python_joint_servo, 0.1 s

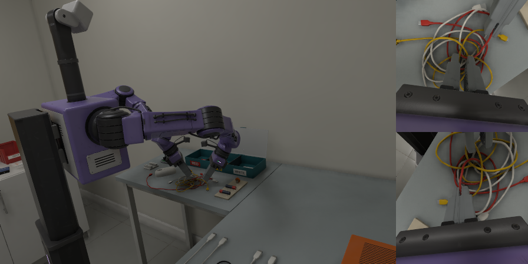R joints 87 28 62 68 110 89 -144, 488 -119 43, -47 37 -80, 62 79 0, 2. L joints 99 14 57 110 40 57 66, 447 -40 60, 39 -24 -89, -53 -85 0, 13. Torso joints 761. Base. Camera -226 -1012 573, 59 76 -26, 76 -64 -12
right.servo_j([1.511, 0.481, 1.077, 1.183, 1.921, 1.554, -2.513])
right.gripper.move(0.002)
left.servo_j([1.728, 0.250, 0.986, 1.920, 0.704, 0.993, 1.157])
left.gripper.move(0.013)
torso.move(0.761)
base.move(0.000, 0.000, 0.000)

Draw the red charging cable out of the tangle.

right.servo_j([1.511, 0.482, 1.077, 1.184, 1.921, 1.553, -2.512])
right.gripper.move(0.000)
left.servo_j([1.676, 0.228, 0.970, 1.870, 0.661, 0.998, 1.205])
